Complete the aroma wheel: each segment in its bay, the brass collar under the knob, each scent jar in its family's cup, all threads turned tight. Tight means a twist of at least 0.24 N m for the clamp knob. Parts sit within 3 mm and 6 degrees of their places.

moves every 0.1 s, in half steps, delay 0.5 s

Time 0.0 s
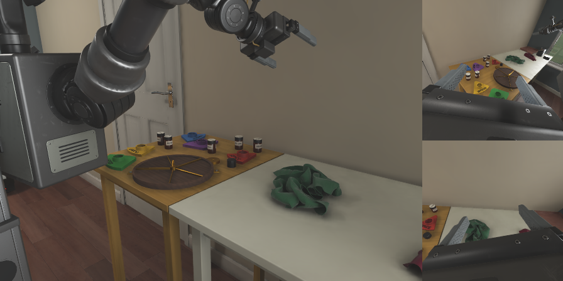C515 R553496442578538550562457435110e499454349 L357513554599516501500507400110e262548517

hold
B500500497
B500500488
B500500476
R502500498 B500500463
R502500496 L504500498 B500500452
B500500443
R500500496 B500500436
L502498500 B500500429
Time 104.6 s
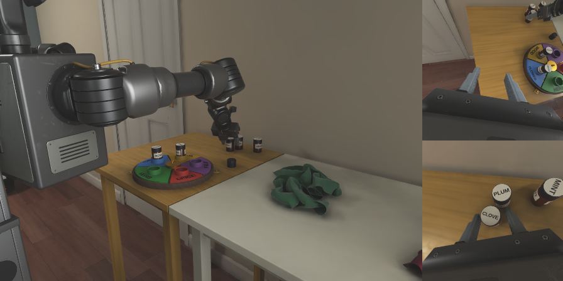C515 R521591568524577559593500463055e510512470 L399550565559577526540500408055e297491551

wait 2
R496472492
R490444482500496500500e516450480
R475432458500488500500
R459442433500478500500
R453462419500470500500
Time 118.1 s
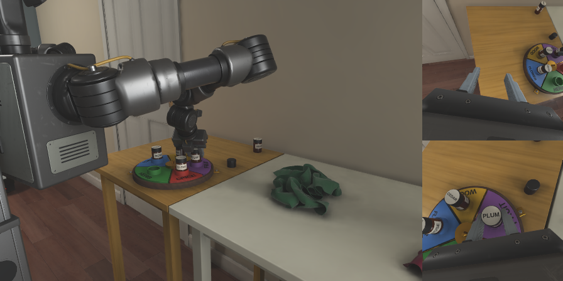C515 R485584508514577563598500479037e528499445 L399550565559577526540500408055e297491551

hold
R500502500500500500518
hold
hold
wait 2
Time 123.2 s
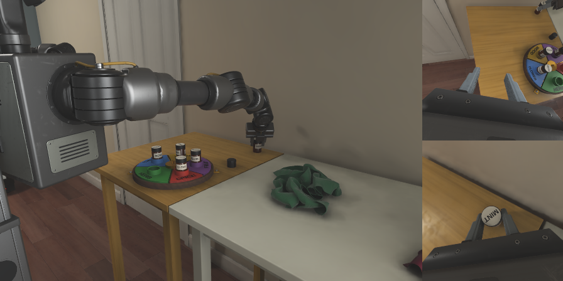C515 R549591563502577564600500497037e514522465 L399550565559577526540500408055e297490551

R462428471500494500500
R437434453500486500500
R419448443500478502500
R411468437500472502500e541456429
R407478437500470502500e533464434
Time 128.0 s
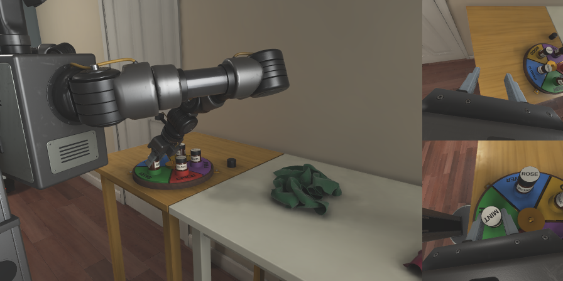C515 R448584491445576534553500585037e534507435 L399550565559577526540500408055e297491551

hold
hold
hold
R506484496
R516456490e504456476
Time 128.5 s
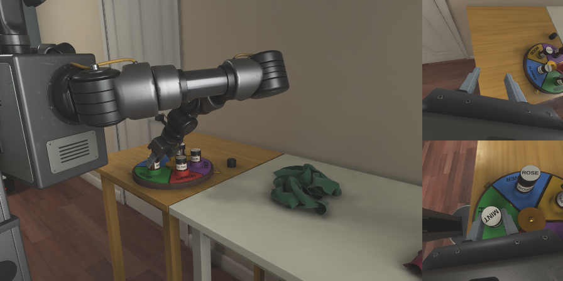C515 R448585491445576534553500585037e534508434 L399550565559577526540500408055e297491551

R532434492498506496500e506436464
R548430499494518492500e501428462
R556442509492530490497
R558462515490534488500
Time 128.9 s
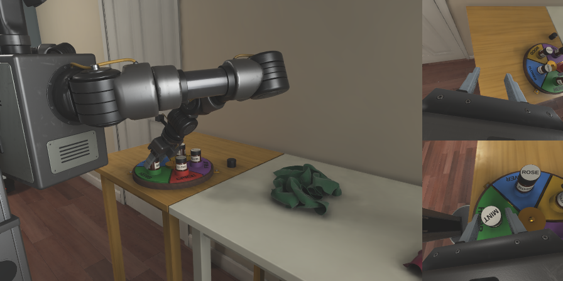C515 R448585491445576534553500585055e534508435 L399550565559577526540500408055e297491551

R558478521488536488500
R558490525486538488500
R556498525486538490500
R556502527486536490500
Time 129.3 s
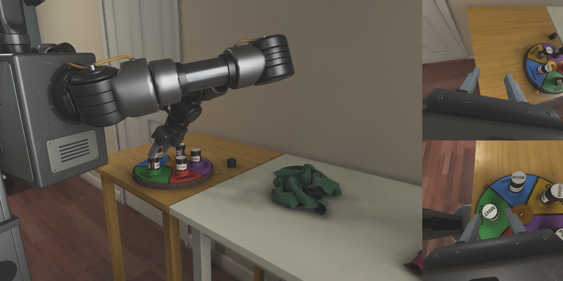C515 R454574490449578536557499582055e535497428 L399550565559577526540500408055e297491551

R556504527486536490500e484470524
R556506527486536492500e480470528
R556506527486536492500e482476528
R556506525486536494500
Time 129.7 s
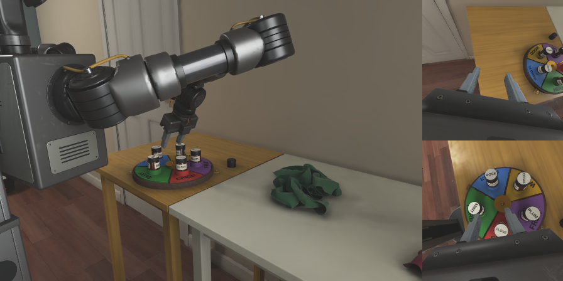C515 R466568494466585540576500565052e533488426 L399550565559577526540500408055e297491551

R554506523484536494500
R554504523484538496500
R554504525484538496500
R554504525484536498500
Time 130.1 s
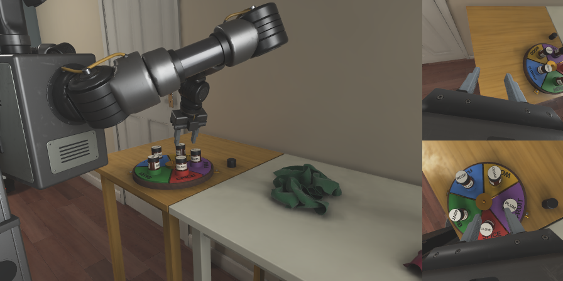C515 R478569499481590538590500543052e530482431 L399550565559577526540500408055e297491551

R552504525484536500500
R552506523484536500500
R552506523484536500500
R550506523484536502500
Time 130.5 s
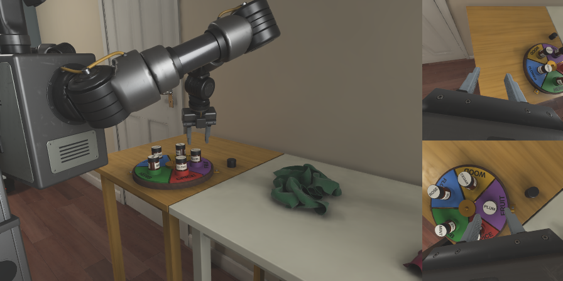C515 R489570504494595531598500518052e526480437 L399550565559577526540500408055e297491551

R550508525484538504500
R548514523484538504500
R546526521486536504500
R546540523486534506500
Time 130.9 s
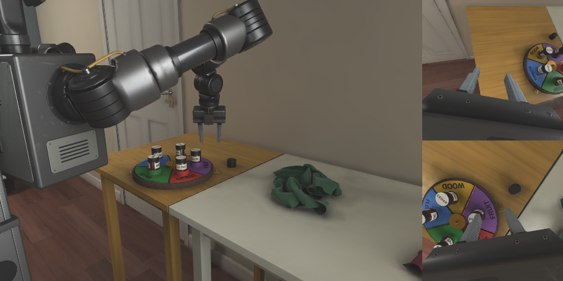C515 R500571509501598521600501491052e523479443 L399550565559577526540500408055e297491551

R540552519490528506500e481540544
R526560512494516502500e490544532
R512552506e500544518
R504534502e506536506
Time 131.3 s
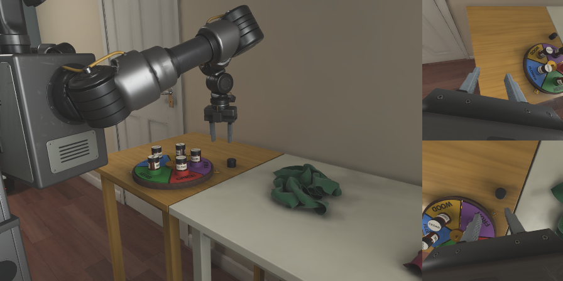C515 R510573514503600508594500465052e519482452 L399550565559577526540500408055e297491551

R502518500
R500508500
R500504500
hold
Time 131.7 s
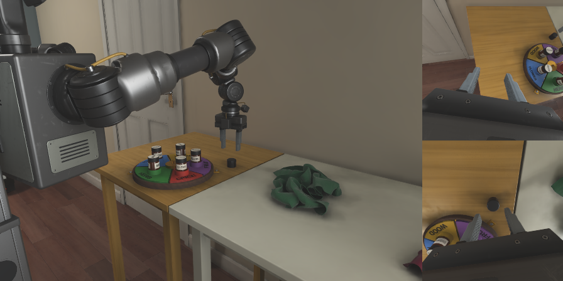C515 R518583518500600500585500448052e515490460 L399550565559577526540500408055e297490551

hold
hold
R500510498500492500500
R498520500500484500500
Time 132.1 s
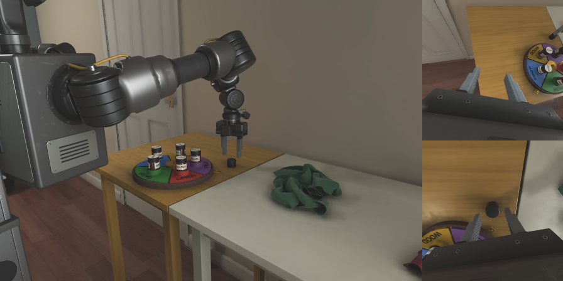C515 R519588518500600500585500448052e516495461 L399550565559577526540500408055e297491551

R498528500500480500500
R500530500500482500500
R500530500
R500528500500496500500
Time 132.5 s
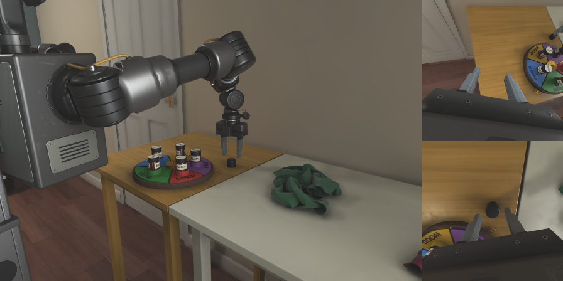C515 R519589518500600500585500448052e516496461 L399550565559577526540500408055e297491551

R500518498
hold
hold
R500498500500500500476
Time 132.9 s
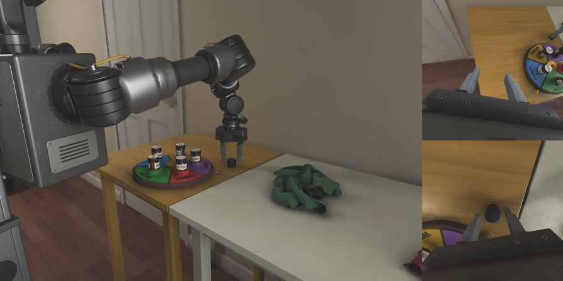C515 R518595518500600500591500459052e516498462 L399550565559577526540500408055e297491551

hold
R500500500
hold
hold
hold
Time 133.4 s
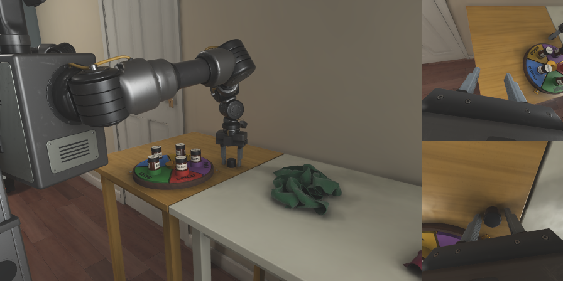C515 R518598518500600500592500460052e516501462 L399550565559577526540500408055e297491551

hold
hold
R500468500
R498436500500498500500
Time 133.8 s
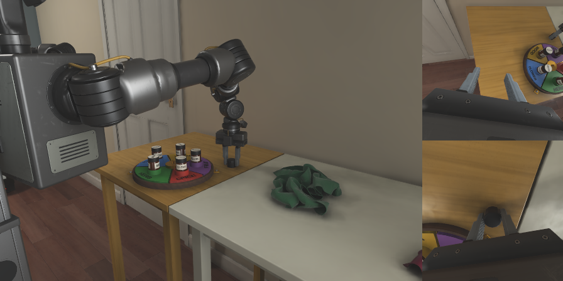C515 R518598518500600500592500460034e516501462 L399550565559577526540500408055e297491551

R494410500500490500500
R488406496500480500500
R480420494500472500500
R470440492500464502500
R460460491500460502500
R454470489500460500500
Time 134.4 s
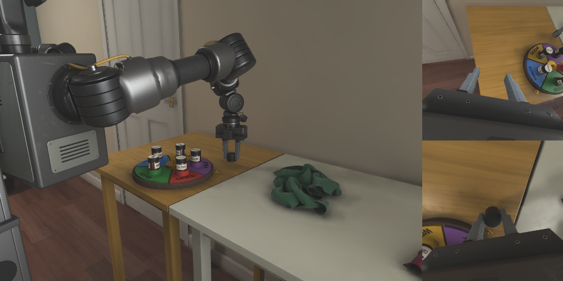C515 R518589518500600500592500461034e516497461 L399550565559577526540500408055e297491551

R448482487498462500500
R444490485498460500500
R442498485500460500500
R442502487500460500500e490482500
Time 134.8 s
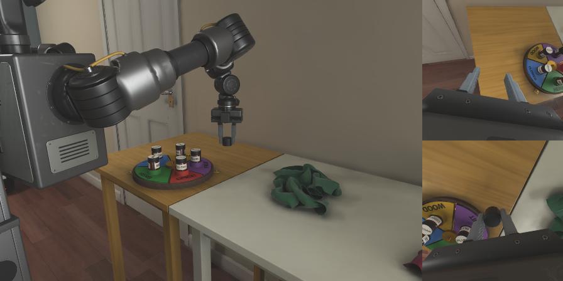C515 R513574517500600500598500482034e515485458 L399550565559577526540500408055e297491551

R444502487500460502500
R442502487500460502500
R442502485500460500500
R442502485500462500500
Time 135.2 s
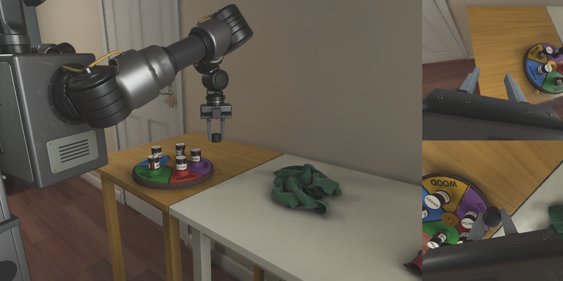C515 R502571514500600500599500511034e513480457 L399550565559577526540500408055e297491551

R444502485500462500500
R444504485500460500500
R444506487500460500500
R442508487500460502500
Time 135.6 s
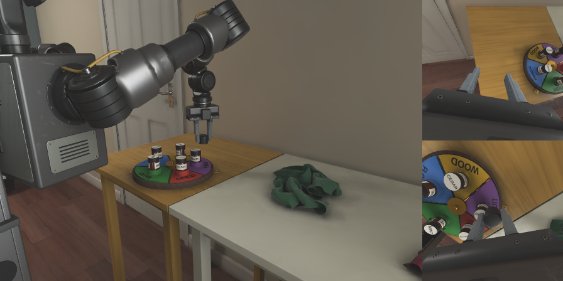C515 R491572512500600500592500538034e511477458 L399550565559577526540500408055e297491551

R442514485500462500500
R444524485500464500500
R452538487498474500500e478514528
R466546492498486502500e484524528
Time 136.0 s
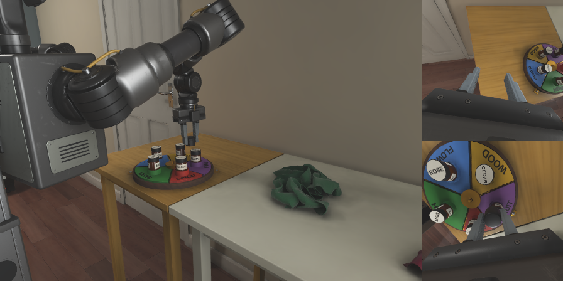C515 R479572509501600500578499563034e508475460 L399550565559577526540500408055e297491551

R482538496
R494524498
R500512500502500500500
R502506500
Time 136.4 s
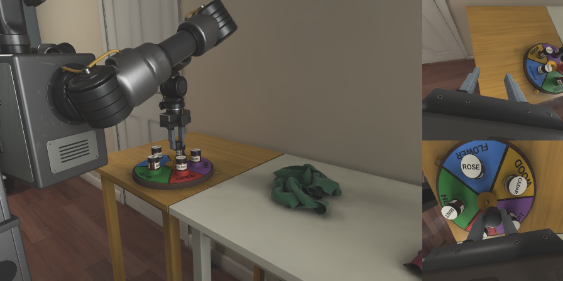C515 R467576506500600500559499581034e504476464 L399550565559577526540500408055e297491551

hold
R500502500
hold
hold
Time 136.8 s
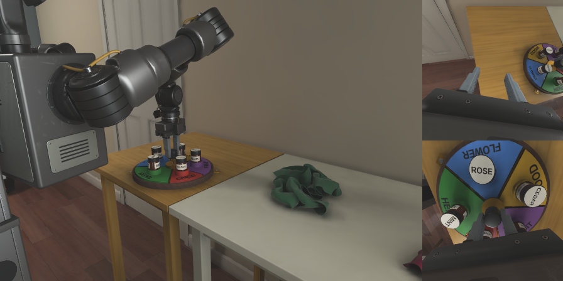C515 R464583505500600500556500583034e501480469 L399550565559577526540500408055e297490551

hold
R500500498
R500504498
R500508498
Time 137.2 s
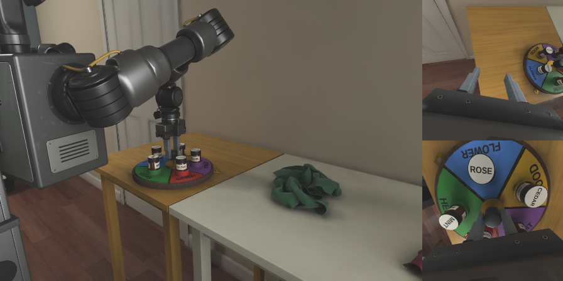C515 R464584505500600500556500583034e502481469 L399550565559577526540500408055e297490551

R500510500
R500510500
R500510500
R500508500
R500508500
R500506500
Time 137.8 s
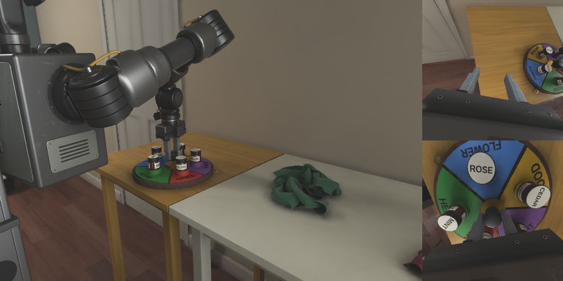C515 R464585505500600500556500583034e502481469 L399550565559577526540500408055e297490551

R500504500
hold
hold
R500500500500542500500
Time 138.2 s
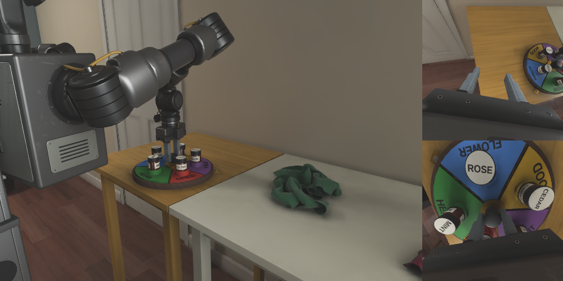C515 R464587505500600500556500583034e502483470 L399550565559577526540500408055e297490551

R498500500500586500500
R498500500500608500500
R498500500500608500500e506514500
R498500500500610500500
R498500500500610500500
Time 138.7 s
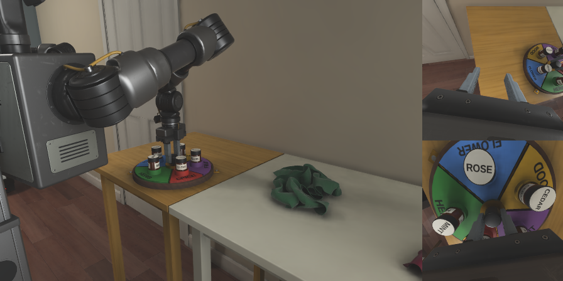C515 R464588505500600500557500582034e502484470 L399550565559577526540500408055e297490551

R498500500500608502500e506516500
R498502500500608502500
R498502500500610500500
R498502500500610500500
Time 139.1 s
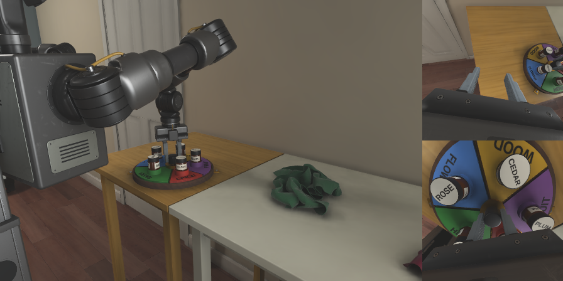C515 R464588505500600500598500521034e503487470 L399550565559577526540500408055e297491551

R498502500502608502500e506512498
R498502500502608500500
R498502500502608500500
R498502500502608500500
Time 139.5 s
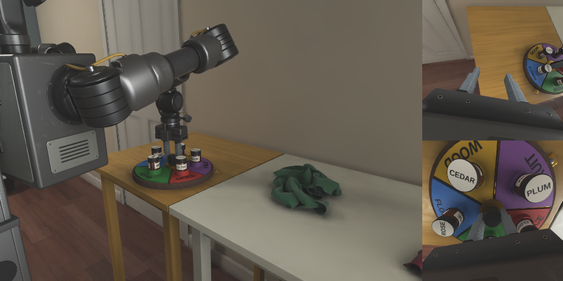C515 R464588505500600500584500446034e505490470 L399550565559577526540500408055e297491551

R498502500502608500500e502504500
R498502500502610500500e498492500
R500502500502610500500
R500502500502608500500
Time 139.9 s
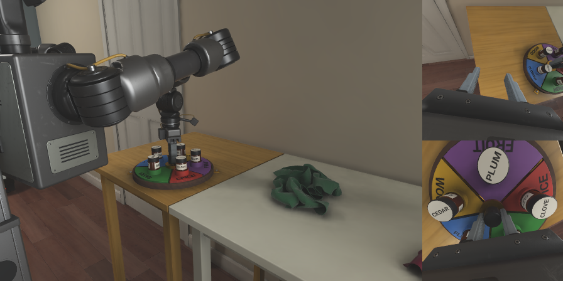C515 R464588505500600500522500402034e506493470 L399550565559577526540500408055e297491551

R500502500502608500500e502500498
R500502500502608500500e492488502
R500502500502610500500
R500502500502604500500
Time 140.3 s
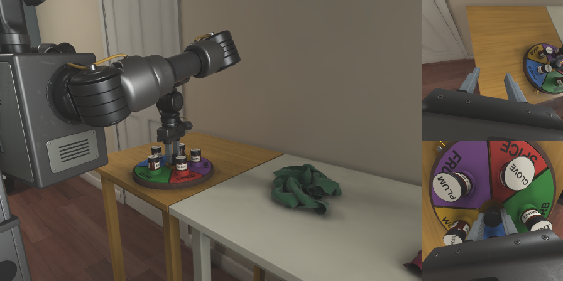C515 R464588505500600500448500415034e507494470 L399550565559577526540500408055e297490551

R500502500502566498500
R500502500502526498500
hold
hold
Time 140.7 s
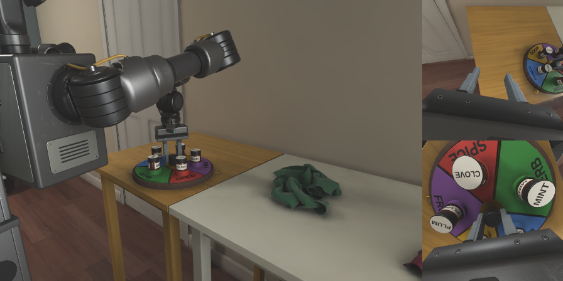C515 R464588505500600500403500476034e507494469 L399550565559577526540500408055e297491551

R500500500500500500500
hold
hold
hold
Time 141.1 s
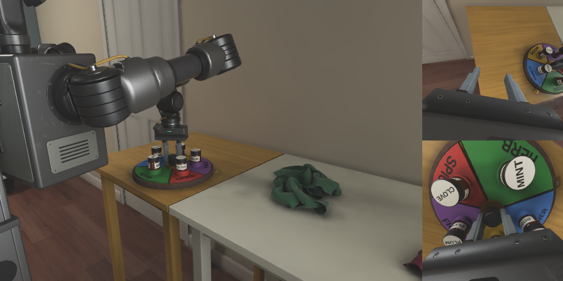C515 R464588505500600500401500515034e508496469 L399550565559577526540500408055e297491551

R500500500500500500510
R500500500500500500508
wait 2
R500500500500496500500
R500500500500462498500
R500500500502418498500
R500500500502392500500e494484500
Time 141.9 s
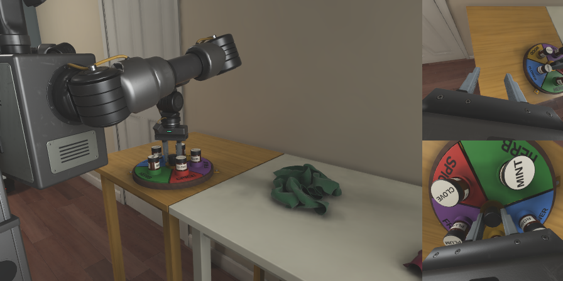C515 R464588505500600500401500516043e508496469 L399550565559577526540500408055e297491551

R500500500500386500500
R500500500500386500500
R500500500500384500500e490482502
R500500500500384500500
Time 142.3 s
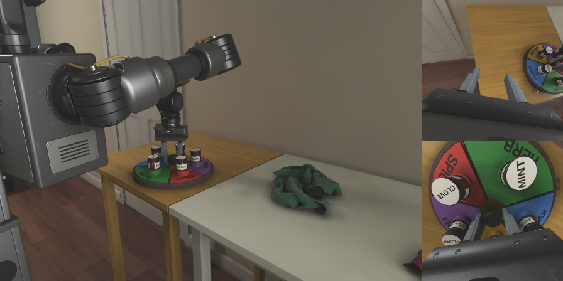C515 R464588505500600500400500506042e507496469 L399550565559577526540500408055e297491551

R500498500500384498500
R500500498500384498500
R500500498500386500500e490482502
R500500500500386500500
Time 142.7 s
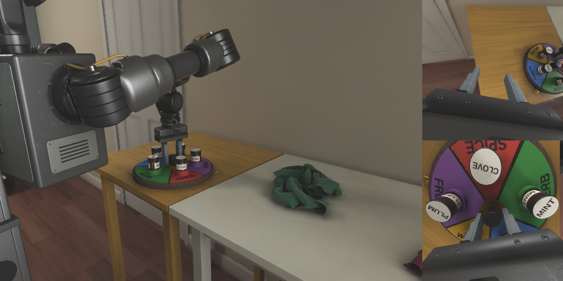C515 R464588505500600501425500433042e507493469 L399550565559577526540500408055e297491551

R500500500500384500500
R500500500500386500500e488482502
R500498500500384500500
R500498500500384500500
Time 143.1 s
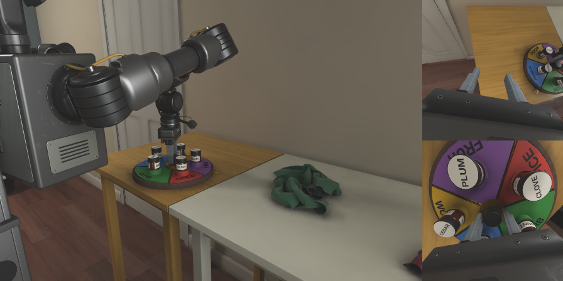C515 R464588505500600500499500400042e505489470 L399550565559577526540500408055e297491551

R500500500500384500500
R500500500500384500500e486480502
R500500498500386500500
R500498498500384500500
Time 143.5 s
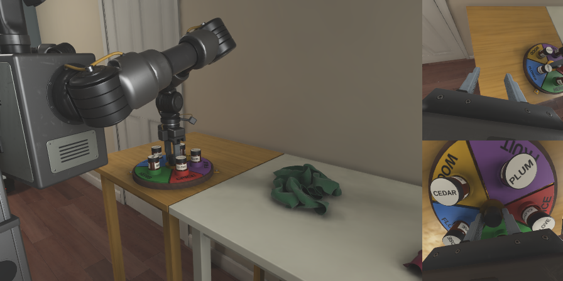C515 R464588505500600500572500431042e503486470 L399550565559577526540500408055e297491551

R500500500500386500500
R500500500500384500500e498496500
R500500500500386500500
R502500500500386500500
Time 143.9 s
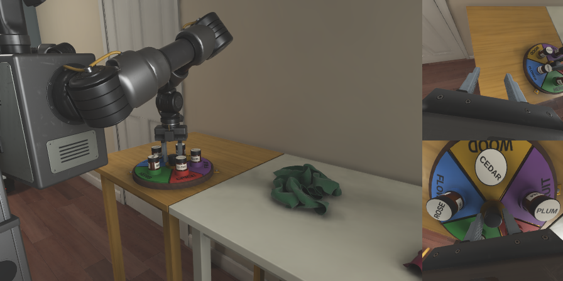C515 R464588505500600500600500506042e500482470 L399550565559577526540500408055e297491551

R502500500500384500500e502504500
R500500500500384500500
R500500500500384500500
R500498500500384500500
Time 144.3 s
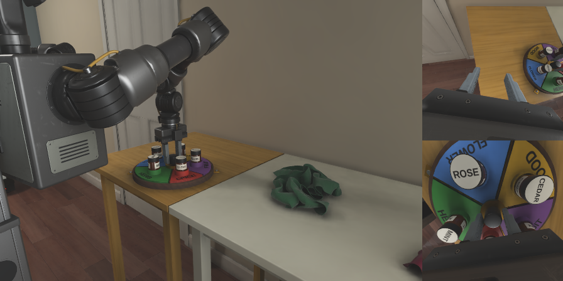C515 R464588505500600500563500577042e498480471 L399550565559577526540500408055e297491551

R500500498500388500500
R498500500500422500500
R500500500500464500500
R502500500500492500500
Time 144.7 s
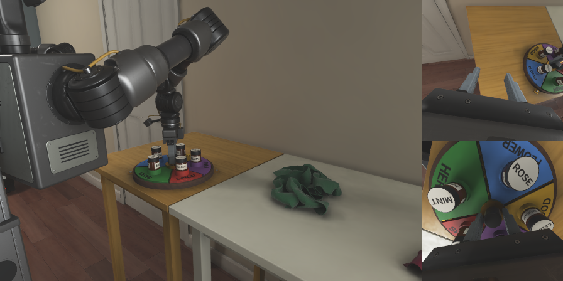C515 R464588505500600500487500599042e498480471 L399550565559577526540500408055e297491551

R502500500500500500486
hold
hold
hold
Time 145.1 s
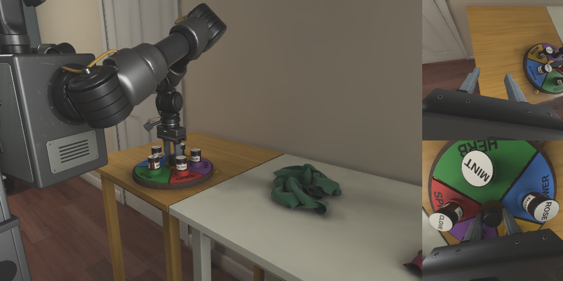C515 R464588505500600500424500565042e496477471 L399550565559577526540500408055e297491551

hold
hold
R498500498500546500494
R498500498500590500500
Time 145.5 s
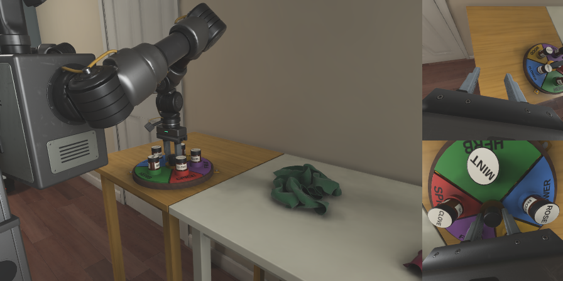C515 R464588505500600500422500562035e496477471 L399550565559577526540500408055e297491551

R498500498500614500500
R498500498500614500500e510514500
R498500498500616500500
R498500498500616500500
R498500500500616500500
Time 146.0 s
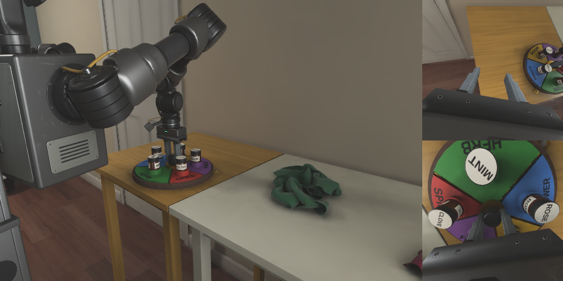C515 R464588505500600500429500570034e497478471 L399550565559577526540500408055e297491551

R498500500500618500500e512516498
R496500500502614500500
R496500500500614500500
R496500500500614500500
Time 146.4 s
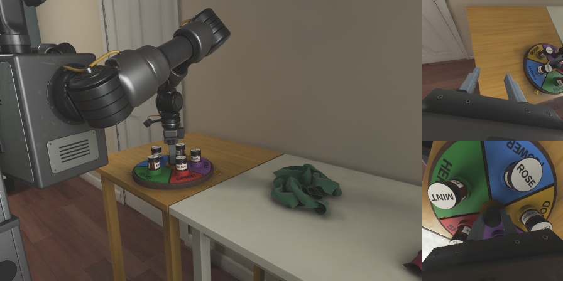C515 R464588505501600500501500600034e499481471 L399550565559577526540500408055e297490551

R498500500502614500500e508512498
R498500502502614500500
R498500502502616500500
R498500502502616500500
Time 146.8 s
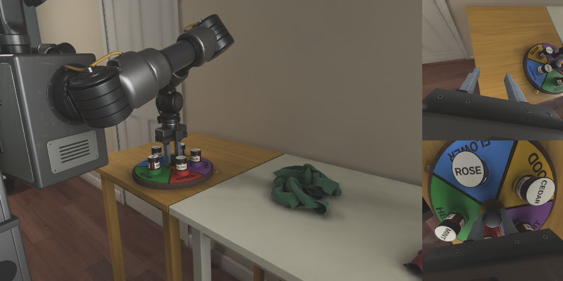C515 R464588505500600500574500567034e502485470 L399550565559577526540500408055e297491551

R498500502500614500500
R498500502500616500500e506514500
R498500502500616500500
R498500502500614500500
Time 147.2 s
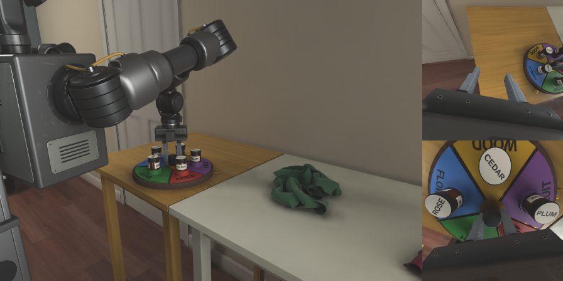C515 R464588505500600500600500492034e504488470 L399550565559577526540500408055e297491551

R500500502500614500500
R500500502500614500500e504514500
R500500502500614500500e498496500
R500500502500616500500e494492502
